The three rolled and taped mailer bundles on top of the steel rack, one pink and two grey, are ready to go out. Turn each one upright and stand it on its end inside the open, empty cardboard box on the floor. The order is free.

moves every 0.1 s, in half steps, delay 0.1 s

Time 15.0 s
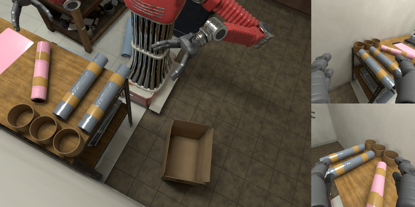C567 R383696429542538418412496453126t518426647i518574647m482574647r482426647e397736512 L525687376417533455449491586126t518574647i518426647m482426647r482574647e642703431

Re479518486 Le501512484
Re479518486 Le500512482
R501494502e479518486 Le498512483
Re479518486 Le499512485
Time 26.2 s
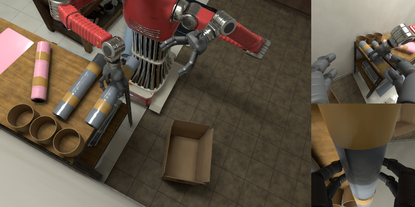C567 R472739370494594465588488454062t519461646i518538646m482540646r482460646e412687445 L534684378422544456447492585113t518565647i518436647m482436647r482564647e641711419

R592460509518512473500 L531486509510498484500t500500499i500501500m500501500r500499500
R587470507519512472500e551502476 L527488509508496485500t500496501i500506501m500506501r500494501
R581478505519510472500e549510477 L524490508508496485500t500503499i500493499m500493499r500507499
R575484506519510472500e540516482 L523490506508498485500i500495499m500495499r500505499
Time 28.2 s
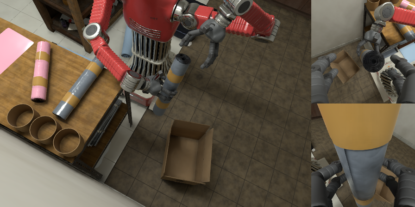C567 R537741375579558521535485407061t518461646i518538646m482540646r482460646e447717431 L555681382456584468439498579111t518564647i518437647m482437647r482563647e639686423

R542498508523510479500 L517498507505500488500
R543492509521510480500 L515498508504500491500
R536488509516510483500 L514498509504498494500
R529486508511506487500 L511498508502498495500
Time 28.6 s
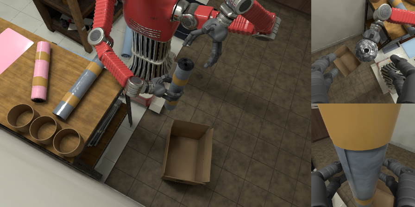C567 R547741376588541523526497403061t518461646i518538646m482540646r482460646e450725431 L559681384463588471439500579111t518564647i518437647m482437647r482563647e638683423

R517486507506502495500
hold
hold
hold
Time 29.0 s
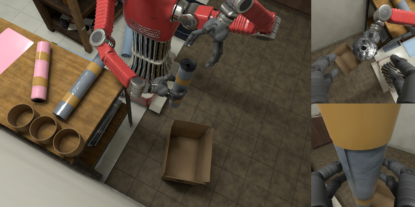C567 R550740377590537523524500403061t518461646i518538646m482540646r482460646e452727432 L560681384464589471438500578111t518564647i518437647m482437647r482563647e638683424

hold
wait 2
L501494506
hold
hold
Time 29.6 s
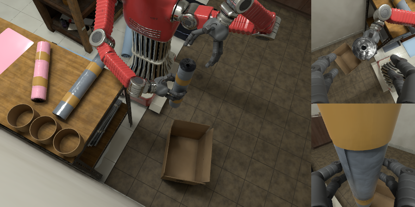C567 R550740377590537523524500403061t518461646i518538646m482540646r482460646e452727432 L560681384464589471438500578111t518564647i518437647m482437647r482563647e638682424

L502496504
hold
Lt500497500
L496504502t500494500i500504500m500504500r500496500
L493512499
L487528493502500499500i500504500m500504500r500496500
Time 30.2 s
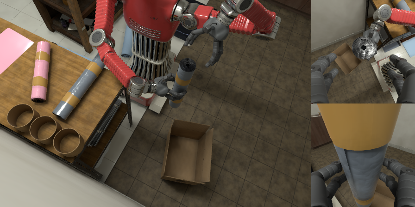C567 R550740377590537523524500403061t518461646i518538646m482540646r482460646e452727432 L560681384464589471438500578107t518561647i518437647m482437647r482563647e638683424

L480542488i500504500m500504500r500496500
L477554485t500499500i500504500m500504500r500496500
L476558483t500498500i500504500m500504500r500496500
L476556483t500497500i500504500m500504500r500496500
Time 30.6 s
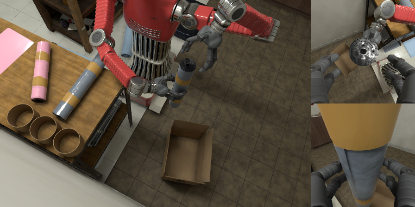C567 R550740377590537523524500403061t518461646i518538646m482540646r482460646e452727432 L556690382465589472438500578099t518558647i518443647m482443647r482557647e638686422

L479550486t500497500i500504500m500504500r500496500
L485536492t500497500i500504500m500504500r500496500
L491524496t500497500i500504500m500504500r500496500
L496508500t500497500i500504500m500504500r500496500
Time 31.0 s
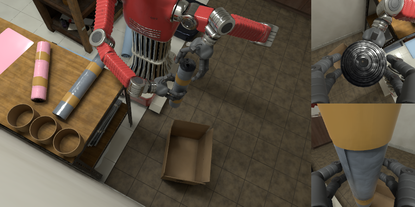C567 R550740377590537523524500403061t518461646i518538646m482540646r482460646e452727432 L551702378465589472438500578091t518554647i518447647m482447647r482553647e638690420

Lt500497500i500504500m500504500r500496500
Lt500497500i500505500m500505500r500495500
L501496502t500497500i500505500m500505500r500495500
Lt500496500i500505500m500505500r500495500
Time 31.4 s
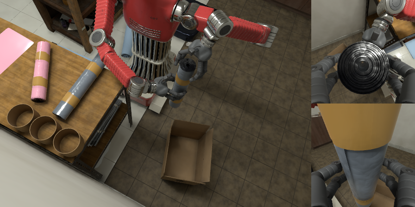C567 R550740377590537523524500403061t518461646i518538646m482540646r482460646e452727432 L551703378465589472438500578082t518550647i518452647m482452647r482548647e638690420

Lt500496500i500505500m500505500r500495500
Lt500496500i500505500m500505500r500495500
Lt500497500i500505500m500505500r500495500
Lt500496500i500505500m500505500r500495500
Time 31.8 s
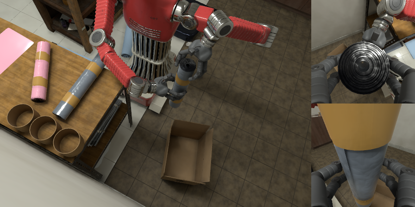C567 R550740377590537523524500403061t518461646i518538646m482540646r482460646e452727432 L551703377465589472438500578072t518546647i518458647m482458647r482542647e638690420

Lt500495500i500505500m500505500r500495500
Lt500495500i500500499m500505500r500495500
Lt500495500i500499500m500505500r500500499
Lt500495500i500510499m500509499r500491499
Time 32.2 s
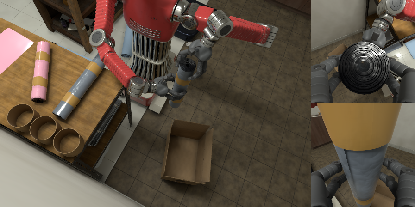C567 R550740377590537523524500403061t518461646i518538646m482540646r482460646e452728432 L551703377465589472438500578064t518540647i518460646m482462647r482538647e638690420

Lt500481496i500531493m500529492r500471493
Lt500468490i500547482m500546481r500455482
Lt500464488i500551478m500550478r500450478
R501496502t500528493i500458487m500457486r500542487 Lm500549478
R501498502t500511499i500483498m500482498r500517498
Rt500499500i500500501m500500501r500500501
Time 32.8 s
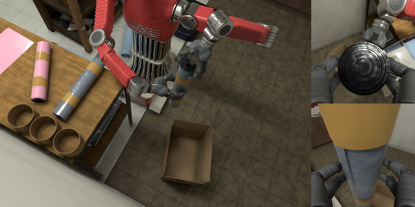C567 R550740377590537522524500403062t518461646i518538646m482540646r482460646e452727432 L551703377465590472438500578058t519537646i518463646m482465646r482535646e638690420

Ri500501500m500501500
R499496503r500500499
R489492501t500501500r500500499
R476486497t500498500i500501500m500501500r500498500 L501494502
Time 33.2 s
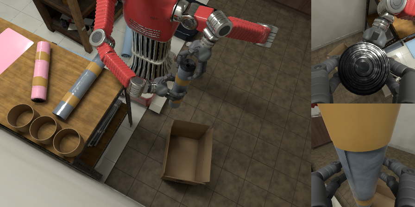C567 R549740377590537523524500403067t518459646i518541647m482542647r482458646e452728432 L551704377465590472438500578058t519537646i518463646m482465646r482535646e638690420

R453472488t500494500i500506500m500505500r500494500 L505498497
R435456482t500490500i500510500m500509500r500491501 L513504491500498500500
R428444483496500502500t500489500i500513499m500511499r500490500 L528516479500490500500
R430438486491498505500t500490500i500511500m500511500r500489500 L538530465498482501500
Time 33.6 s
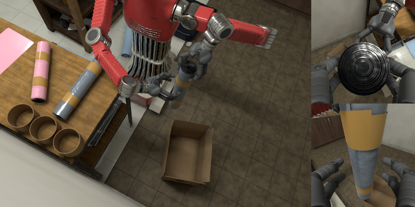C567 R538733373590537522524500403082t518450646i518549647m482549647r482451647e448725432 L552706376465590472437499578058t519537646i518463646m482465646r482535646e639692419

R437444496480494510500t500491500i500510500m500511500r500489500 L547540456498478501500
R440454506472490516500t500491500i500509500m500510500r500489500e459450503 L550544454500478500500
R434464516470488520500r500494500e448452509 L549544455499478498500
R433474519470490520500r500497500e443460511 L546542458497478499500
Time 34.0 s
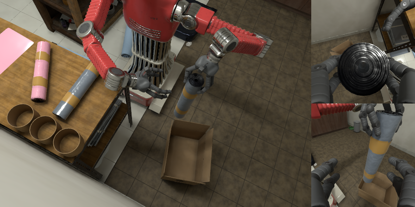C567 R524723373585548520529487405107t518438647i518562647m482562647r482438647e439716432 L562716365469590468426499567058t519537646i518463646m482465646r482535646e640706419

R428480521471490522500 L546540458498478501500
R422484524472490524500 L544538459500480500500
R417488527472490524500 L541536461499482498500
R411492528471490526500 L540538464497482499500
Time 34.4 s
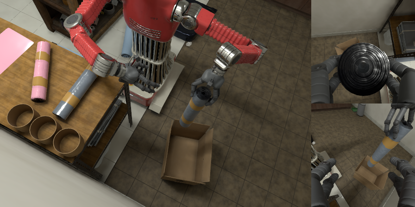C567 R508720376575565513539473412111t518437646i518563646m482564647r482436647e426708435 L572727356475590463417499555058t519537646i518463646m482465646r482535646e640719419

R406494528472490528500 L540538464498482501500
R406496528473490527500e432472539 L540536464500484500500
R405500529475492526500e435474540 L537534467499484498500
R400502529476492528500e434480547 L535534468497484499500
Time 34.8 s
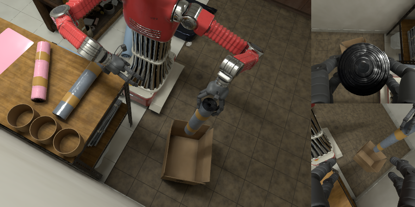C567 R488720381560580502551464422111t518437646i518563646m482564647r482436647e411703443 L580737347480590461410499544058t519537646i518463646m482465646r482535646e640727420

R398504530476490528500e439484547 L535534467498484501500
R397506528477490530500e442486550 L535534467498486501500
R396508529477490530500e444486553 L535534468497486499500
R396510529479490529500 L536536470499486498500
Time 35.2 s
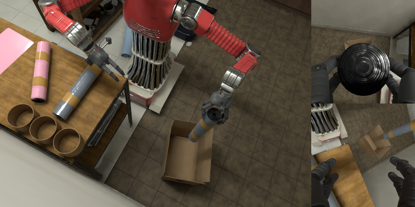C567 R465722387542590490564463433111t518437646i518563646m482564647r482436647e397700453 L588747339484589458406499534058t519537646i518463646m482465646r482535646e640732422

R397512528480490531500 L534536469500486500500
R398514525480490531500 L532536470498486501500
R402516523478490532500 L534538469498486501500i501551478m501549478r501452479
R410518522480490531500 L534538469498486501500
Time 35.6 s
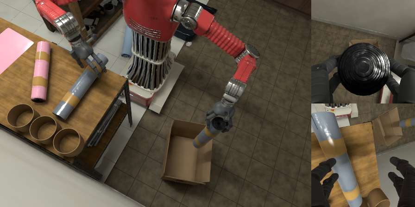C567 R442726391523595478576468444111t518437646i518563646m482564647r482436647e386699466 L595757332489590457403499524058t519537646i518463646m482465646r482535646e639735423

R423520517482488530500e467502553 L532540470500488500500i501551478m501549478r501452479
R438522511483490529500 L531540473499490498500i501550478m501549478r501451479e503496501
R463514508489492522500 L524526481497492499500i501550478m501549478r501451479
R484508504493496513500 L515514490498494501500i501551478m501549478r501452479
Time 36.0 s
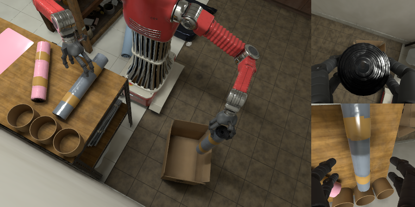C567 R426731394505594466586478453111t518437646i518563646m482564647r482436647e379700477 L602767325493590457401500516058t519537646i518463646m482465646r482535646e639735423

R496504502496498506500 L507502496i501551478m501549478r501452479
R499500503 Li501551478m501549478r501452479
Li501551478m501549478r501452479
Li501551478m501549478r501452479
R501496502t500504500i500498500m500499500r500501500 L499492503i501551478m501549478r501452479
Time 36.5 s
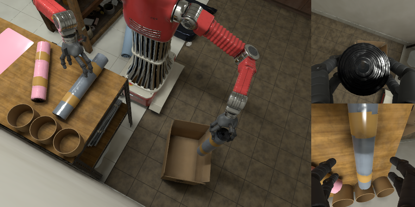C567 R425732394502593464587481455111t518437646i518563646m482564647r482436647e378701479 L604770324493590456401499514058t519537646i518463646m482465646r482535646e639735423

R502502499t500507500i500495500m500495500r500504500 L499502503i501551478m501549478r501452479
R503512496i500494500 L498516501502498499500i501551478m501549478r501452479
R503530489498500501500t500503500i500494500m500495500r500504500 L498546501i502551478m502549478r502452479
R504544482i500494500m500495500r500505500 L499572503502500499500i502551478m502549478r502452479
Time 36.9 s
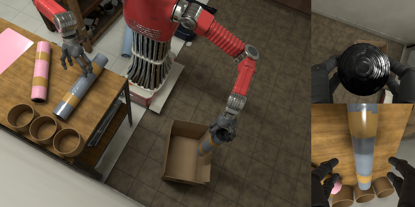C567 R426734393502593464587481455101t518442646i518559646m482560647r482439647e378701478 L603772323494590457401500513058t519537646i518463646m482465646r482535646e639735423

R507554478i500494500m500495500 L500594504i502551477m502549478r502452479
R505558475t500501500i500494500m500495500r500505500 L499600503i502551478m502549478r502452479e488546511
R502556479t500503500i500494500m500495500r500505500 L499600503i502550478m502549478r502452479e483550511
R502552481t500503500i500494500m500495500r500505500 L499602503i502551477m502549478r502452479e480550508
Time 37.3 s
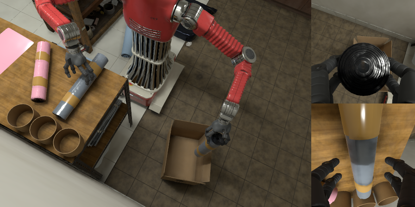C567 R427745388502593464587481455093t518444646i518552646m482554647r482444647e379707475 L603793323494591458401500513058t519537646i518463646m482465646r482535646e637742424

R503538487t500504500i500494500m500495500r500505500 L502606504t499466489i502551478m502549478r502452479e477552507
R501522493t500504500i500494500m500495500r500505500 L500602504i502550478m502549478r502452479e474552507
R499508498t500504500i500494500m500495500r500505500 L500602504i502551477m502549478r502452479e471552504
Rt500504500i500495500m500495500r500505500 L499602503i502551478m502549478r502452479e465552502
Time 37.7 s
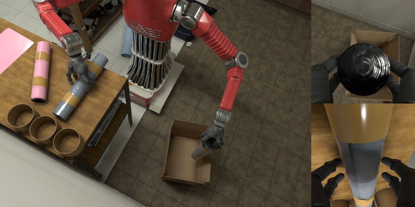C567 R427755384502593464587481455081t518448646i518545646m482548647r482450647e380711473 L603817323494591458401500513058t519537646i518463646m482465646r482535646e632754426

Rt500504500i500495500m500495500r500505500 L501606502i502550478m502549478r502452479e460554500
Rt500504500i500495500m500495500r500505500 L501602502i502550478m502549478r502452479e458550497
Rt500504500i500495500m500495500r500505500 L500602504i502551477m502549477r502452479e453548495
Rt500504500i500495500m500495500r500501500 L500602504i502551477m502549477r502452479
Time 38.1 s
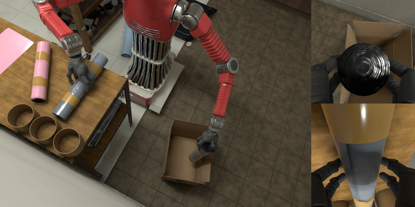C567 R427755384502593464587481455071t518453646i518540646m482543647r482456647e380712473 L603841323494591458401500513058t519537646i518463646m482465646r482535646e623765425

Rt500505500i500501500m500495500r500500499 L501596502i502550477m502549477r502452479
Rt500505500i500493500m500493500r500507500 L501586502i502550477m502549477r502452479
Rt500519497i500472494m500473494r500529495 L499560503i502550477m502549477r502452479
Rt500532492i500455483m500456484r500547486 L502536504i502550477m502549477r502452479
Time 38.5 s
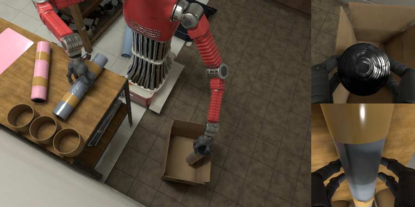C567 R427755384502593463587481455067t518456646i518539646m482540647r482456646e380712473 L603864323494591458401500513058t519537646i518463646m482465646r482535646e611773422

Rt500537489i500449477m500449478r500553480 L501512502i502550478m502549478r502452479
Rm500450479r500552481 Li502550478m502549478r502452479
Li502550478m502549478r502452479
Rt500535490 Li502550477m502549477r502452479
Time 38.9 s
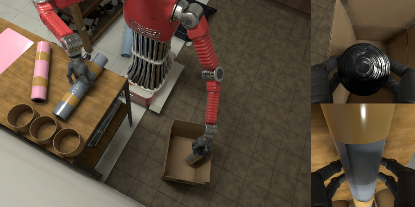C567 R427755384502593463588481456062t518459646i518537646m482538646r482459646e380712473 L603870324494590458401500513058t519537646i518463646m482465646r482535646e606775420

Li502550477m502549477r502452479
L503494501i502550478m502549478r502452480
L503500501i502550478m502549478r502452480
L500504500i502550477m502549477r502452479
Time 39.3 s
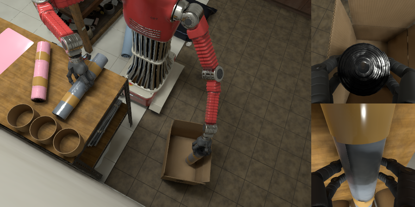C567 R427755384502593463588481456062t519459646i518537646m482538646r482459646e380712473 L604871324494590458401500513058t519537646i518463646m482465646r482535646e606775420

L498504501i502550477m502549477r502452479
L500502500i502550477m502549477r502452479
L501500502i502550478m502549478r502452480
L501500502i502550478m502549478r502452480
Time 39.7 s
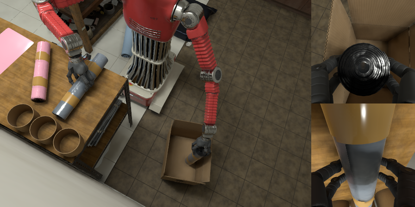C567 R427755384502593463588481456062t519459646i518537646m482538646r482459646e380712473 L603873323494590458401500513058t519537646i518463646m482465646r482535646e604776418

L501504502i502550477m502549477r503452479
L501504502i502550477m503549477r503452479
L501502502i503550477m503549477r503452479
L501502502i503550478m503549478r503452480
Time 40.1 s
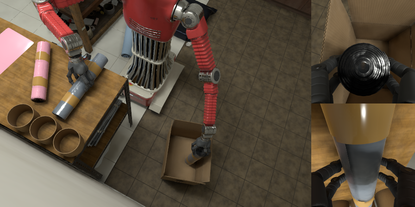C567 R427755384502593463588481456062t519459646i518537646m482538646r482459646e380712473 L603876324494590458401500513058t519537646i518463646m482465646r482535646e601776417

L501502502i503550478m503549478r503452480
L500504500i503550477m503549477r503452479
L500502500i503550477m503549477r503452479
L501506502i503550478m503549478r503452480
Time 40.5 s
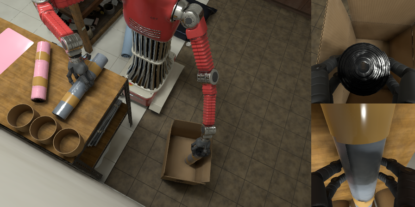C567 R427755384502593463588481456062t519459646i518537646m482538646r482459646e380712473 L603878323494590457401500513058t519537646i518463646m482465646r482535646e599776415

L500510504i503550478m503549478r503452480
R501496502500500500500 L499496503i503550478m503549478r503452480
L501496506i503550478m503549478r503452480
Li503550478m503549478r503452480
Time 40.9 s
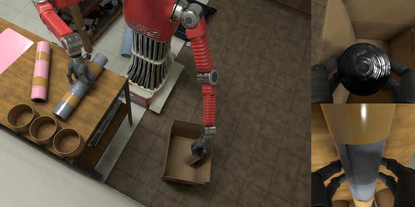C567 R427755384502593462588481456062t519459646i518537646m482538646r482459646e380712473 L603878323494591458401500513058t519537646i518463646m482465646r482535646e598776414

Li503550478m503549478r503452480
Li503550478m503549478r503452480
Li503550478m503549478r503452480
Lt499475494i502538488m502537488r502464489
L501498502t500493499i501512498m501511498r501489498
L501500502t500501500i500500501m500500501r500500501
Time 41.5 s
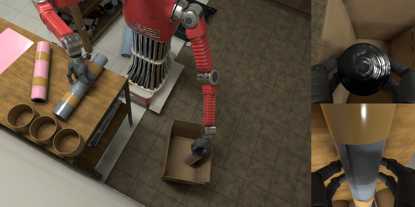C567 R427755384502593462588481456062t519459646i518537646m482538646r482459646e380712474 L603878324494590458401500513058t519537646i518463646m482465646r482535646e599776415

Li500499500m500499500r500501500
L499498503
R502492499 L500486504t500499500
R504486500 L500468504t500502500i500498500m500498500r500502500
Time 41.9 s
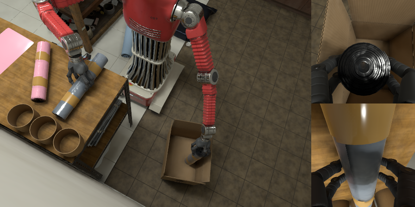C567 R427755384502593462588481456062t519459646i518537646m482538646r482459646e380712473 L603878324494590457401500513063t519540646i518461647m482463647r482538646e599776415

R511474499 L501438502t500507500i500493500m500492500r500507500
R521460501 L501412502t499511500i500490500m500487500r500512500
R533450499 L497398495501500502500t499511500i500489500m500487500r500513500
R544442498 L491394487t499510500i500489500m500489500r500511500e548468509
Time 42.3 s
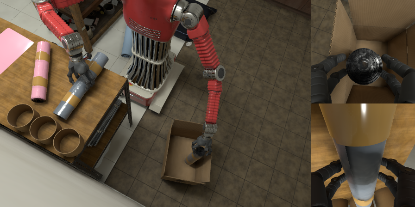C567 R429752384502593463588481456062t519459646i518537646m482538646r482459646e381710472 L603866324495590457401500513076t519547646i518455647m482456647r482545646e611773421

R555442497 L488392477t500509500i500489500m500490500r500510500
R563444497499500498500 L485392472t500510500i500489500m500490500r500510500
R568450497503500492500 L481394467t500508500i500491500m500491500r500509500
R569454494505498484500 L477394464t500504500
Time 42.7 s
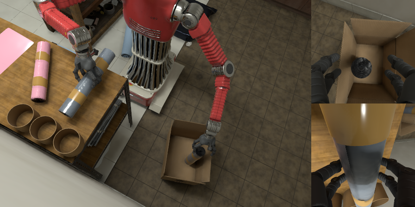C567 R440742383502593463587480456062t519459646i518537646m482538646r482459646e386705465 L601844320494590458401500513102t518560646i518441647m482442647r482558647e619766421

R569456494507498478500e529488469 L474398466500504500500e501472472
R573458494508498476500e529490469 L470396468500508500500e499474471
R573462494510498475500e531494468 L468396472500512500500e498472470
R571466493510498475500e533502467 L465396475500514500500
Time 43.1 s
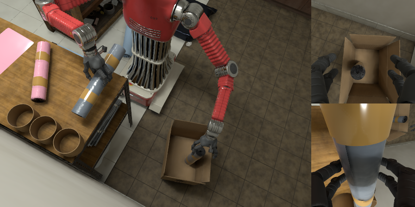C567 R455735381516593468584470455062t519459646i518537646m482538646r482459646e392703458 L595823312493590458401500516111t518564646i518436647m482436647r482564647e621759416

R565472491512500476500e532508470 L461396482500516500500
R563478492514500475500e534508469 L459398490501518502500
R562482493516500474500e533512472 L457400495501518502500
R557484493516500474500e530514476 L456398498500518500500
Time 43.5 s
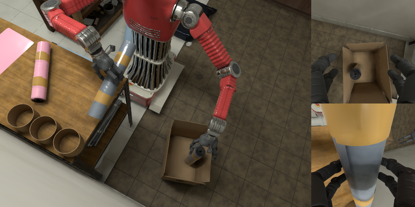C567 R470730379534591478578460452062t519459646i518537646m482538646r482459646e400704451 L587801308488591459404500527111t518564646i518436647m482436647r482564647e621753410

R553490493519500475500e534518474 L454398506500520500500
R549494491519500477500e535522475 L453400513500520500500
R547498491519500477500e532522479 L451400518500522500500
R544502493519502477500e530522480 L451400523500522500500
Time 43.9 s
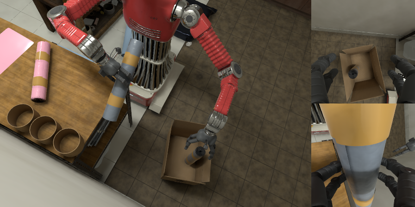C567 R482729377550586490570453446062t519459646i518537646m482538646r482459646e407708445 L577780309483591461409500540111t518564646i518436647m482436647r482564647e619747404

R537504492520504478500e529524483 L451404527501522502500
R534510492523504479500e530528484 L449406533501522502500
R530512493522504482500e528524485 L450410539500520500500
R528514493522506482500e526526489 L450410543500520500500
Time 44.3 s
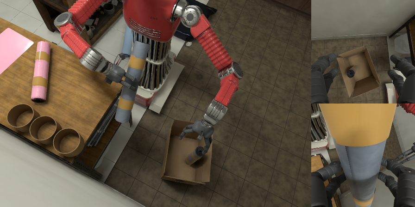C567 R491732375564577502560452437062t519459646i518537646m482538646r482459646e414713441 L565760314477591465416500555111t518564646i518436647m482436647r482564647e617741399

R523514493522506482500e526526489 L451412545502520499500
R521518494525508483500e527528491 L451410550502522499500e491454478
R519522493524508485500e525528492 L450414552501522502500e505436484
R519522493524508485500e523526493 L452414556501520502500e508432489
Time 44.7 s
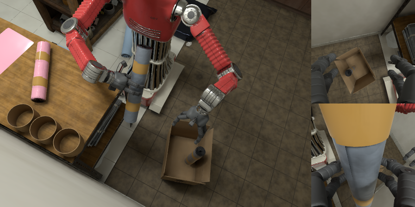C567 R497737373574567512551457426062t519459646i518537646m482538646r482459646e420719438 L554742324473591469426501567111t518564646i518436647m482436647r482564647e613735394

R519526493524510485500e524528494 L452418560501522502500e503436487
R515526490524512485500e522528495 L451418563500522500500e498436487
R513528491524512485500e521528498 L452420565500522500500e495436487
R512528489525512487500e521528498 L453422567501520502500e487442489
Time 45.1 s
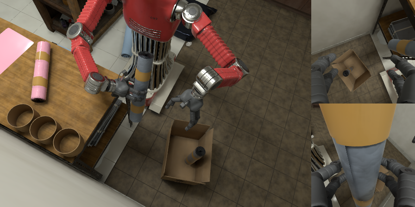C567 R501743371581555518541466415062t519459646i518537646m482538646r482459646e425725437 L544725336468591473437501578111t518564646i518436647m482436647r482564647e614721391

R512530489526514489500e523528497 L454426568501520502500e485448488
R514530488526516489500e522528500 L455430570503522501500e484444490
R519532484527518486500e527526500 L453430576501524502500e482444491
R523532479528520488500e532524497 L457436574500522500500e480448492
